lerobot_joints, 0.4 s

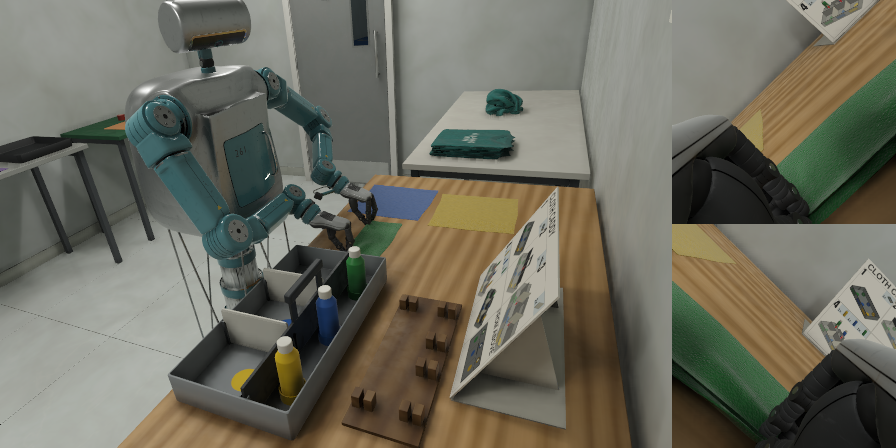R joints 34 8 -88 98 -24 -89 89, 382 35 19, 30 0 -96, 95 -1 30, 0, tips 16 31 124, 21 45 124, 5 43 124. L joints 21 57 -71 121 -25 -61 91, 384 231 19, 30 0 -95, -95 1 -30, 0, tips 16 -32 123, 21 -44 123, 5 -42 123. Torso joints 377. Base. Camera 843 -1010 678, -38 81 -45, 92 38 -9
{"right_j1.pos": 34.4, "right_j2.pos": 8.4, "right_j3.pos": -87.8, "right_j4.pos": 97.9, "right_j5.pos": -23.9, "right_j6.pos": -89.1, "right_j7.pos": 88.8, "right_grip.pos": 0, "right_thumb_x.pos": 16.0, "right_thumb_y.pos": 31.5, "right_thumb_z.pos": 123.7, "right_index_x.pos": 20.8, "right_index_y.pos": 44.9, "right_index_z.pos": 123.8, "right_middle_x.pos": 4.7, "right_middle_y.pos": 43.5, "right_middle_z.pos": 124.1, "left_j1.pos": 20.6, "left_j2.pos": 56.8, "left_j3.pos": -70.7, "left_j4.pos": 121.2, "left_j5.pos": -24.8, "left_j6.pos": -60.6, "left_j7.pos": 91.0, "left_grip.pos": 0, "left_thumb_x.pos": 15.5, "left_thumb_y.pos": -32.0, "left_thumb_z.pos": 123.5, "left_index_x.pos": 20.5, "left_index_y.pos": -43.5, "left_index_z.pos": 123.2, "left_middle_x.pos": 4.9, "left_middle_y.pos": -42.3, "left_middle_z.pos": 122.8, "t1.pos": 377.5, "forward.pos": 0.0, "left.pos": 0.0, "turn_left.pos": 0.0}

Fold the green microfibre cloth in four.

{"right_j1.pos": 34.4, "right_j2.pos": 8.4, "right_j3.pos": -87.8, "right_j4.pos": 97.8, "right_j5.pos": -23.8, "right_j6.pos": -89.1, "right_j7.pos": 88.8, "right_grip.pos": 43, "right_thumb_x.pos": 14.9, "right_thumb_y.pos": 15.0, "right_thumb_z.pos": 124.4, "right_index_x.pos": 20.9, "right_index_y.pos": 75.7, "right_index_z.pos": 125.4, "right_middle_x.pos": 4.2, "right_middle_y.pos": 74.7, "right_middle_z.pos": 125.8, "left_j1.pos": 20.6, "left_j2.pos": 56.8, "left_j3.pos": -70.7, "left_j4.pos": 121.0, "left_j5.pos": -24.7, "left_j6.pos": -60.6, "left_j7.pos": 90.9, "left_grip.pos": 45, "left_thumb_x.pos": 15.4, "left_thumb_y.pos": -14.3, "left_thumb_z.pos": 124.6, "left_index_x.pos": 21.4, "left_index_y.pos": -75.7, "left_index_z.pos": 125.6, "left_middle_x.pos": 4.2, "left_middle_y.pos": -76.4, "left_middle_z.pos": 126.4, "t1.pos": 377.3, "forward.pos": 0.1, "left.pos": 0.2, "turn_left.pos": 0.0}
